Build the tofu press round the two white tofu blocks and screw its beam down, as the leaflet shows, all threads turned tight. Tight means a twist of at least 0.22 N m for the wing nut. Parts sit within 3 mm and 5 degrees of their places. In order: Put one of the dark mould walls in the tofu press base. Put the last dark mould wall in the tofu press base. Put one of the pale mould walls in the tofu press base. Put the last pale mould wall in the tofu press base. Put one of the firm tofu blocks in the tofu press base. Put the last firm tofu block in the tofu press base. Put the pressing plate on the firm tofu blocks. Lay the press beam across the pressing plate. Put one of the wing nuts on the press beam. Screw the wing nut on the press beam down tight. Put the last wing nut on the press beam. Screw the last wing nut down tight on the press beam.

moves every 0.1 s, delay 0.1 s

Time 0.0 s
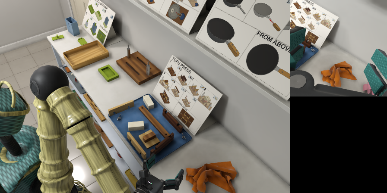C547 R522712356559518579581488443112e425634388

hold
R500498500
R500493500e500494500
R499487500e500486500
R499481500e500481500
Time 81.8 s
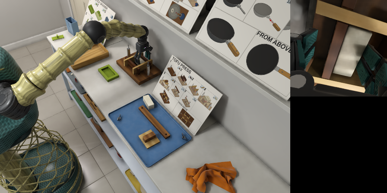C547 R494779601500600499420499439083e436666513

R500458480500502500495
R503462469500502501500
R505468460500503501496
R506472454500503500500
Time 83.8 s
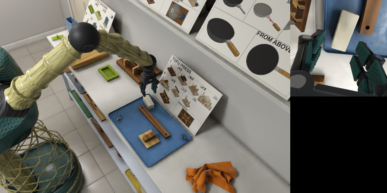C547 R505772510499600500409499459060e442632449

R501506491
R500503497
R499501499
R499499500
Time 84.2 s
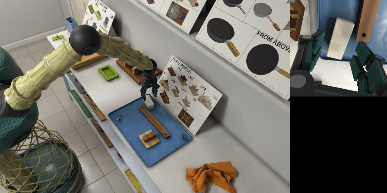C547 R505775507499600500409499459060e443633446

R500499501
hold
hold
hold
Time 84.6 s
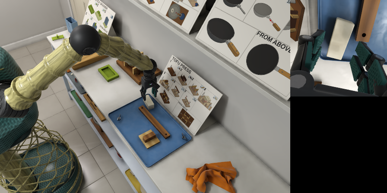C547 R505775507499600500409499459060e443633447

hold
R499512500
R498523500499500500500
R499524500
R500517501
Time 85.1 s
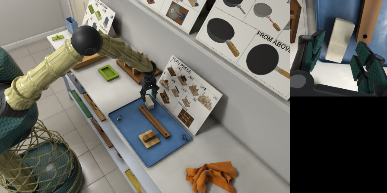C547 R504780506499600499409499460060e445635449

R499508500
hold
R499499500
R499500500500501499472
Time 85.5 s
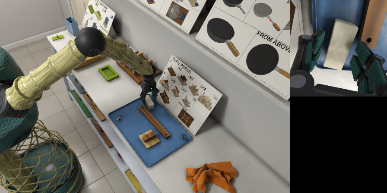C547 R505785507499600499409499460060e446638451

hold
R500499500500500500500
hold
hold
